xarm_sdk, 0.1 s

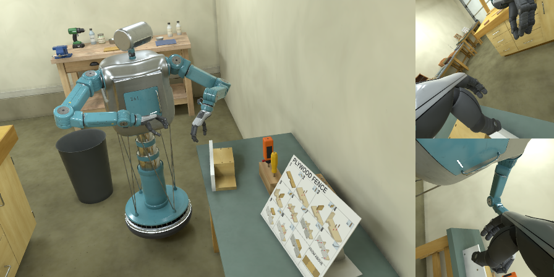R 354 31 184, 25 52 -81, -36 83 43, 40, tips 15 20 125, 21 74 125, 4 75 125. L 479 198 158, 1 0 -100, -50 87 0, 64, tips 15 -7 124, 21 -86 125, 4 -87 125. Base. Camera 2080 -372 1055, -82 31 -47, 40 91 -8
right.set_servo_cartesian([353.7, 31.2, 183.7, 152.3, 23.2, -168.5])
right.set_gripper_position(352)
right.move_thumb(15.3, 19.6, 124.5)
right.move_index(20.9, 74.3, 125.2)
right.move_middle(3.9, 74.6, 125.0)
left.set_servo_cartesian([479.4, 198.2, 157.7, 180.0, 0.4, -150.0])
left.set_gripper_position(570)
left.move_thumb(15.0, -7.1, 124.4)
left.move_index(21.2, -86.4, 125.5)
left.move_middle(3.9, -86.6, 125.3)
base.move(0.0, 0.0, 0.0)

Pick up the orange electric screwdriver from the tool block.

right.set_servo_cartesian([355.6, 31.4, 183.0, 152.4, 23.0, -168.4])
right.set_gripper_position(353)
right.move_thumb(15.0, 19.9, 124.1)
right.move_index(21.2, 74.5, 124.8)
right.move_middle(4.0, 73.9, 125.1)
left.set_servo_cartesian([481.1, 198.4, 156.7, 180.0, 0.2, -150.0])
left.set_gripper_position(574)
left.move_thumb(15.0, -6.9, 124.4)
left.move_index(21.2, -86.6, 125.5)
left.move_middle(4.0, -86.8, 125.3)
base.move(0.8, 6.9, -0.7)
